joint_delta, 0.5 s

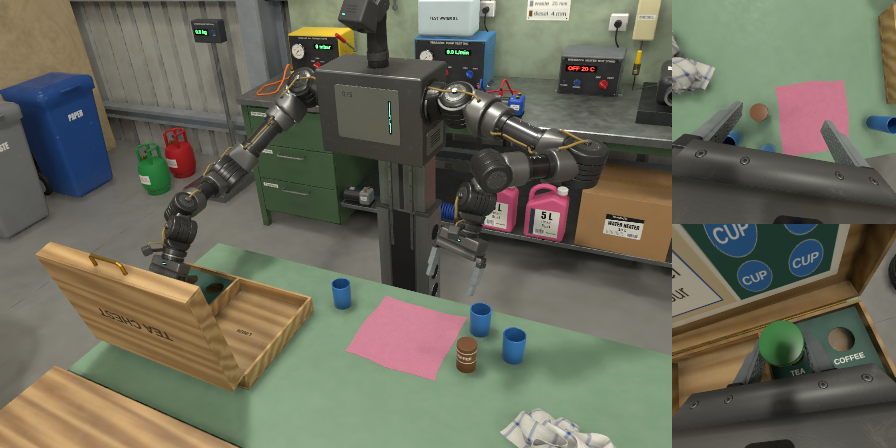R joints 48 26 -32 60 -39 -46 63, 765 -338 148, 64 -1 -77, -1 -100 0, 50. L joints 59 73 -57 127 -76 -19 122, 462 403 259, 41 -12 -90, -27 -96 0, 110. Torso joints 882. Base. Camera 1472 812 1102, -69 -50 -52, -54 84 -9

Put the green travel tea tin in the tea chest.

R484496482473546532473494 B500500500
